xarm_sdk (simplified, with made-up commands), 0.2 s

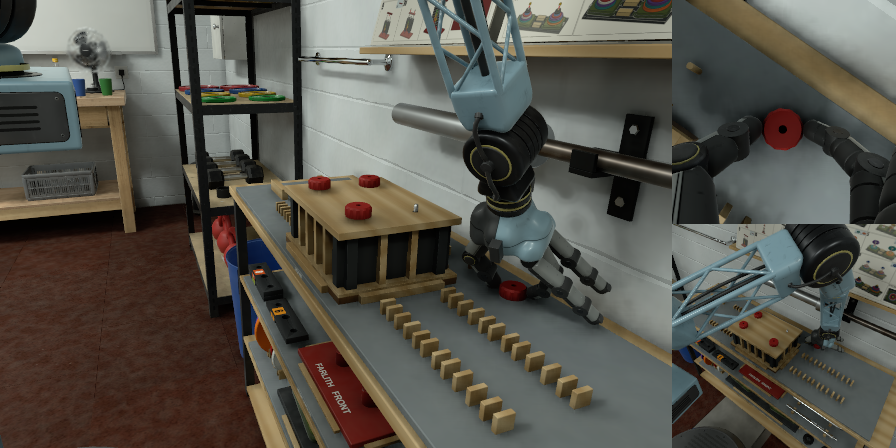R 776 -294 36, 42 20 -88, 43 -90 0, 41, tips 0 -35 175, 30 121 160, 0 30 178, -30 124 157. Camera 180 -799 389, 44 83 -33, 88 -47 1
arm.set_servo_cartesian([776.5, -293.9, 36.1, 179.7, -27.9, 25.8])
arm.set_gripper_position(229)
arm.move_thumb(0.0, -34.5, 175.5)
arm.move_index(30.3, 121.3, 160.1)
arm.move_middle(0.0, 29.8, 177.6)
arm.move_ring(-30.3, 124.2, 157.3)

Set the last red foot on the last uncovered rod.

arm.set_servo_cartesian([776.8, -293.8, 35.5, 179.6, -27.9, 25.8])
arm.set_gripper_position(123)
arm.move_thumb(0.0, -13.5, 168.5)
arm.move_index(30.3, 115.3, 165.1)
arm.move_middle(0.0, -0.2, 165.6)
arm.move_ring(-30.3, 117.5, 162.8)
